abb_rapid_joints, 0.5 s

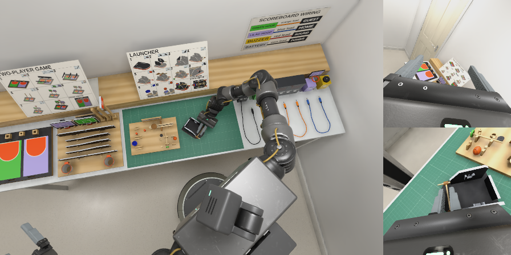R joints 63 44 -117 83 -21 29 -153, 415 -223 34, -16 72 -68, 97 23 1, 13. L joints 71 117 -49 143 -29 -31 -38, 421 526 634, 98 16 -7, 18 -92 35, 110. Torso joints 902. Base. Camera 177 57 1385, 21 -19 -96, -67 -74 0
T_ROB_R: MoveAbsJ [63.1,44.3,-117.2,83.0,-21.4,29.3,-153.1], vmax, fine, tool0;
T_ROB_R: g_MoveTo 12.7;
T_ROB_L: MoveAbsJ [71.1,116.6,-48.9,142.9,-29.4,-31.3,-38.0], vmax, fine, tool0;
T_ROB_L: g_MoveTo 110.0;
Set_torso [902.0];
Set_base [0.0,0.0,0.0];

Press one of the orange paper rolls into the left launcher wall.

T_ROB_R: MoveAbsJ [66.9,46.9,-112.1,92.6,-21.6,21.0,-141.4], vmax, fine, tool0;
T_ROB_L: MoveAbsJ [71.5,116.4,-49.7,142.9,-29.0,-31.5,-38.5], vmax, fine, tool0;
Set_torso [903.9];
Set_base [0.1,0.0,0.0];
